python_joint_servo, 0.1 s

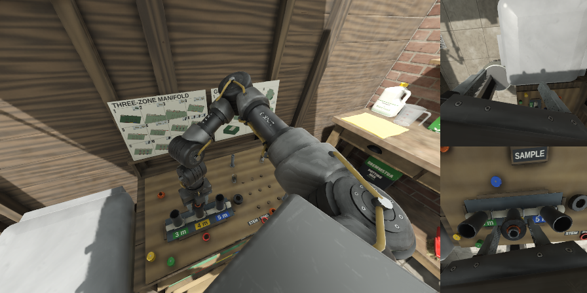R joints 102 25 -122 126 -61 -6 -163, 407 -191 129, 0 0 -100, -18 -98 0, 57. L joints 141 46 -132 121 -71 27 -150, 441 352 346, 0 0 -100, 80 -60 0, 110. Torso joints 816. Base. Camera 115 -56 693, 58 -51 -64, -66 -75 0
right.servo_j([1.778, 0.433, -2.136, 2.199, -1.072, -0.113, -2.847])
right.gripper.move(0.057)
left.servo_j([2.457, 0.801, -2.306, 2.105, -1.241, 0.475, -2.625])
left.gripper.move(0.110)
torso.move(0.816)
base.move(0.000, 0.000, 0.000)

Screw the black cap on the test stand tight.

right.servo_j([1.779, 0.432, -2.135, 2.199, -1.073, -0.112, -2.843])
right.gripper.move(0.037)
